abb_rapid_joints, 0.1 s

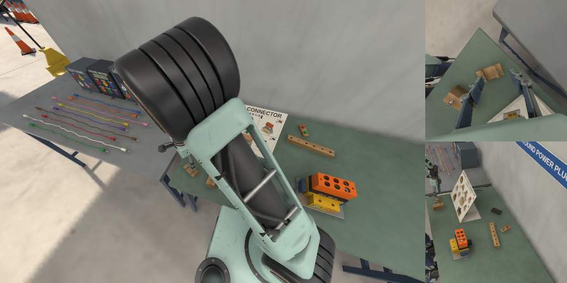R joints -75 38 -20 111 21 35 74, 264 390 63, -1 -1 -100, 53 85 -1, 70. Torso joints 412. Base. Camera -11 160 699, 55 20 -81, 33 -94 0
MoveAbsJ [-75.0,37.6,-19.7,111.2,21.0,35.2,73.6], vmax, fine, tool0;
g_MoveTo 69.7;
Set_torso [412.2];
Set_base [0.0,0.0,0.0];

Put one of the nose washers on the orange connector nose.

MoveAbsJ [-73.8,38.5,-18.2,111.3,21.4,33.7,71.4], vmax, fine, tool0;
g_MoveTo 29.7;
Set_base [-0.1,-0.3,0.0];
